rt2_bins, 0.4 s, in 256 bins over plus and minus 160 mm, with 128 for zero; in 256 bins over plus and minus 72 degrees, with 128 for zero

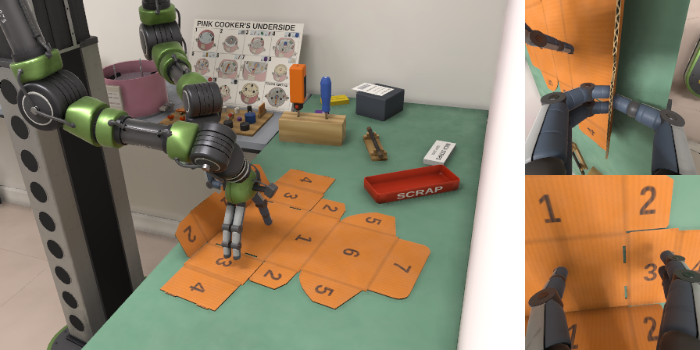R 507 -71 37, 14 -6 -99, 1 -100 6, 126, tips 0 -75 145, 12 74 147, -12 74 147. L 386 51 47, 56 -1 -83, -83 1 -56, 0, tips 0 6 127, 12 -7 130, -12 -7 129. Base. Camera 1039 -850 696, -47 74 -48, 86 51 -5

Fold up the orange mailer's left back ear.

0 128 127 128 128 128 128 0 128 128 128 128 128 128 128 128 128 127 127 128 128 128 128 255 128 128 128 128 128 127 128 128 128 128 128 128
